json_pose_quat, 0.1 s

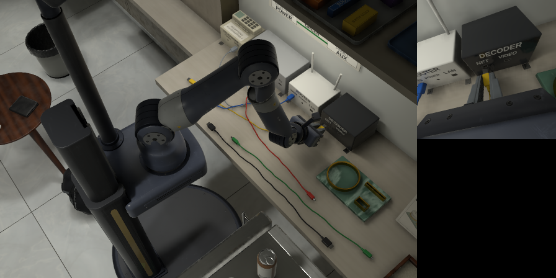R 559 -174 55, 78 7 -62, 9 -100 0, 15. Camera -165 -816 1418, 24 51 -83, 84 -54 -9
{"arm": {"position": [0.559, -0.174, 0.055], "rotation": [0.020, -0.898, -0.041, -0.437], "gripper": 0.015}}

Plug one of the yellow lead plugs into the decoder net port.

{"arm": {"position": [0.566, -0.173, 0.053], "rotation": [0.019, -0.898, -0.041, -0.437], "gripper": 0.000}}
